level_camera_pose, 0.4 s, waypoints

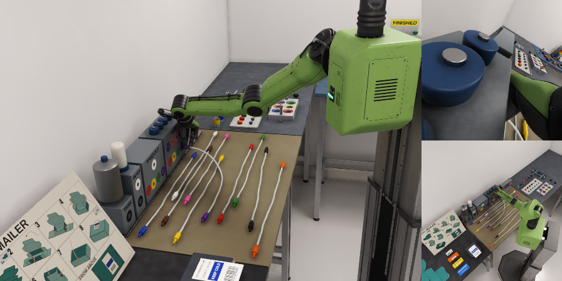R -145 800 1633, -12 99 -7, 34 11 93, 7, tips 12 37 123, 25 60 126, 5 59 125, -10 43 58. Base. Camera 1720, -3 43 90, 100 6 0
R464700658488599493534511593007t500500500i500500500m500500500r500500500 B500500500

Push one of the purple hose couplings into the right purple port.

R464700659489599493533511594030t504488502i498508499m502512500r500498508 B500500501
